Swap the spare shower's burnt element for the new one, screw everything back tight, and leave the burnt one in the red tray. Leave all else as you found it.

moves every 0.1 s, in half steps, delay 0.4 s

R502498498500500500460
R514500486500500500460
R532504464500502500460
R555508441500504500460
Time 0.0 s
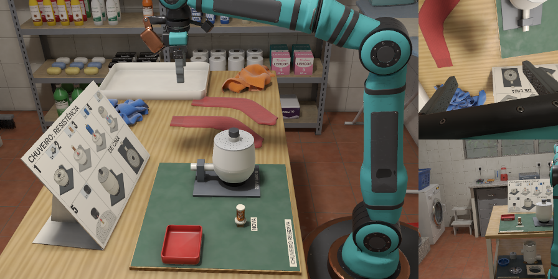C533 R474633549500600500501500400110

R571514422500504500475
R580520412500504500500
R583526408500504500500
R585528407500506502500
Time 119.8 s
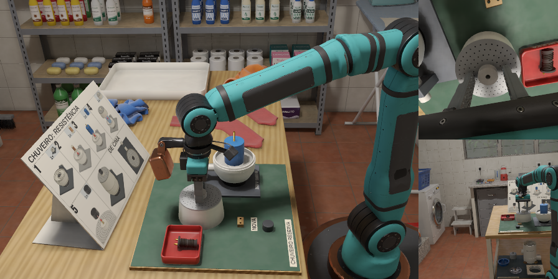C533 R487686475500600500494500400048

R502498500
hold
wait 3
R502464502
R502428502
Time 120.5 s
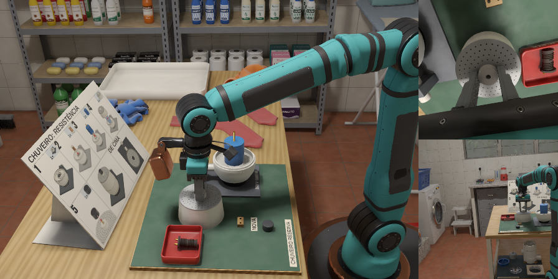C533 R487686475500600500494500400031

R506388506
R511368511
R515360523
R522360533
R533368550
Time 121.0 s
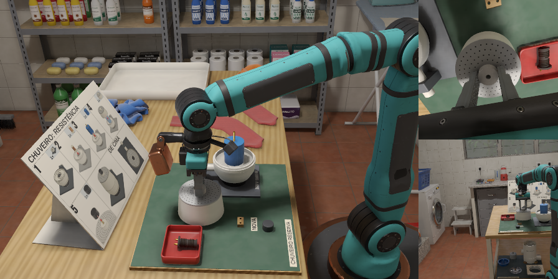C533 R487681475500600500494500400031

R544378564
R557398583
R568418596
R575446608
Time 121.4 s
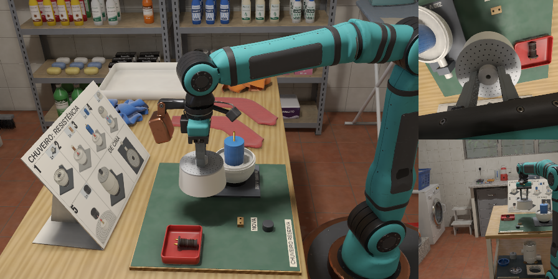C533 R489659479500600500494500400031

R577466614
R573484606
R562494590
R542498560
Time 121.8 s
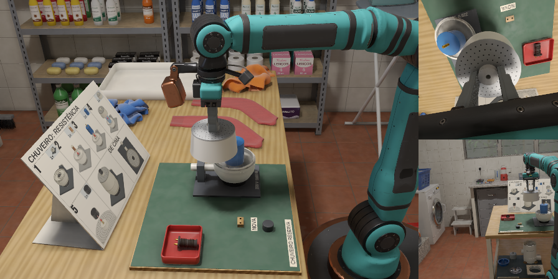C533 R498643492500600500494500400031

hold
R509498511
hold
hold
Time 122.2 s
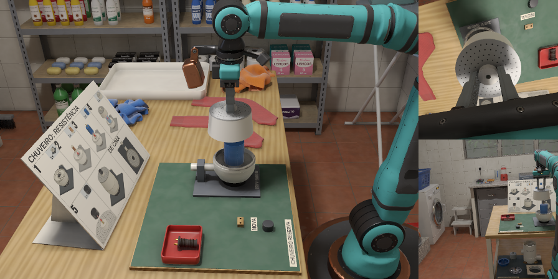C533 R509640508500600499494499400031

R504528500
R504560500
R504588500
R502592500
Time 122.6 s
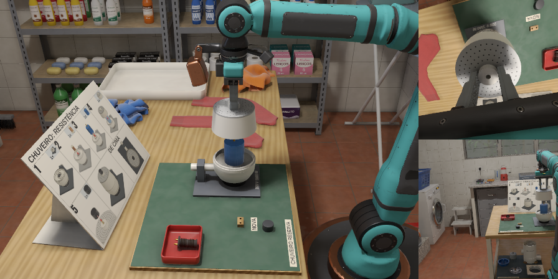C533 R510640510500600500494500400031

R502576500
R502556500
R502538500
R504530500
